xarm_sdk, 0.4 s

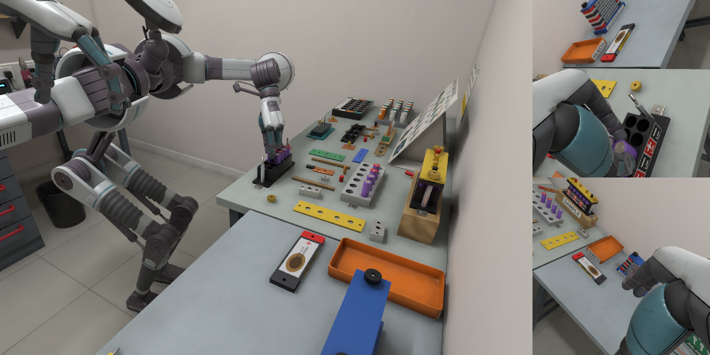R 341 -542 1161, 1 0 -100, 100 1 1, 119, tips 21 -14 152, 30 130 154, 6 130 155. L 574 -72 884, 1 1 -100, -51 86 0, 7, tips 21 -38 153, 24 -76 155, 9 -56 79. Base. Camera 733 -971 1296, -16 86 -49, 98 20 2
right.set_servo_cartesian([340.6, -542.2, 1161.0, 179.6, -0.1, 90.5])
right.set_gripper_position(850)
right.move_thumb(21.3, -13.6, 151.9)
right.move_index(29.9, 129.6, 153.6)
right.move_middle(5.7, 130.3, 154.5)
left.set_servo_cartesian([574.1, -71.6, 884.1, 179.9, 0.9, -149.7])
left.set_gripper_position(50)
left.move_thumb(21.3, -38.3, 153.1)
left.move_index(23.6, -75.7, 155.3)
left.move_middle(8.9, -55.8, 79.0)
base.move(0.0, 0.0, 0.0)

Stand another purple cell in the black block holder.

right.set_servo_cartesian([340.5, -542.1, 1160.8, 179.6, -0.1, 90.6])
right.move_thumb(21.2, -13.5, 151.9)
left.set_servo_cartesian([574.0, -72.0, 883.9, 179.8, 0.9, -149.7])
left.set_gripper_position(71)
left.move_thumb(22.2, -35.8, 153.1)
left.move_index(23.6, -78.9, 155.1)
left.move_middle(8.9, -55.0, 79.6)
base.move(0.1, 0.1, 0.0)
